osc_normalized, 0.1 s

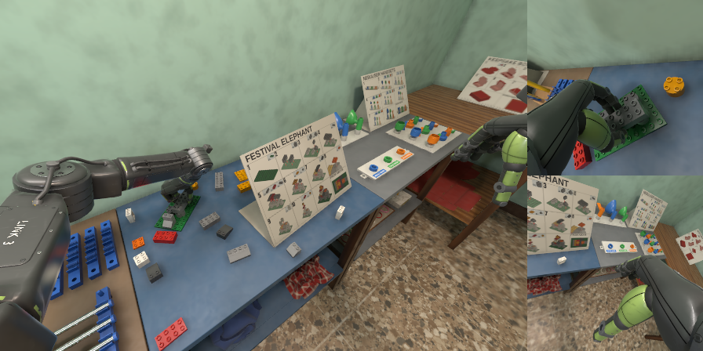R 451 -309 356, -1 0 -100, 100 1 -1, 96, tips 15 -12 123, 21 106 124, 4 106 125, -13 107 122, -28 104 102. L 568 380 48, 1 2 -100, -2 -100 -2, 30, tips 14 -24 124, 24 -70 125, 7 -70 125, -10 -43 56, -22 -42 51. Base. Camera 106 13 596, 75 13 -65, 17 -99 0

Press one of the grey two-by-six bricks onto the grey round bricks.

[0.000, 0.000, 0.000, 0.000, 0.000, 0.000, -1.00, 0.000, 0.000, 0.000, 0.000, 0.000, 0.000, 0.000, 0.000, 0.000, 0.000, 0.000, 0.000, 0.000, 0.000, 0.000, 0.000, 0.000, 0.000, 0.000, 0.000, 0.000, 0.21, 0.000, 0.000, 0.000, 0.000, 0.000, 0.000, 0.000, 0.000, 0.000, 0.000, 0.000, 0.000, 0.000, 0.000, 0.000, 0.000, 0.000, 0.000]
